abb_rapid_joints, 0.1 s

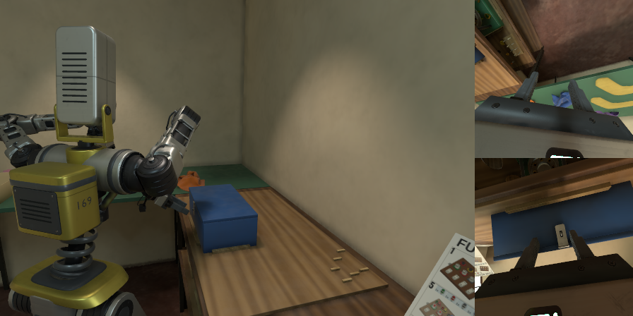R joints 118 -6 -131 127 -91 94 -1, 329 -152 121, 46 -68 -58, 83 56 0, 60. L joints 127 66 -105 129 -79 88 -119, 368 241 251, 25 0 -97, 1 100 0, 60. Torso joints 404. Base. Camera -571 -626 549, 94 27 -22, 28 -96 2
T_ROB_R: MoveAbsJ [117.9,-6.2,-131.0,127.2,-91.3,94.1,-1.2], vmax, fine, tool0;
T_ROB_R: g_MoveTo 59.8;
T_ROB_L: MoveAbsJ [127.1,65.5,-105.3,128.5,-79.5,88.4,-118.8], vmax, fine, tool0;
T_ROB_L: g_MoveTo 60.3;
Set_torso [404.3];
Set_base [0.0,0.0,0.0];

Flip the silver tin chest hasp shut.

T_ROB_R: MoveAbsJ [122.5,-5.3,-123.9,128.1,-84.8,97.2,-3.8], vmax, fine, tool0;
T_ROB_L: MoveAbsJ [127.0,65.6,-105.3,128.5,-79.4,88.3,-118.8], vmax, fine, tool0;
T_ROB_L: g_MoveTo 63.8;
Set_base [-0.1,0.0,0.0];
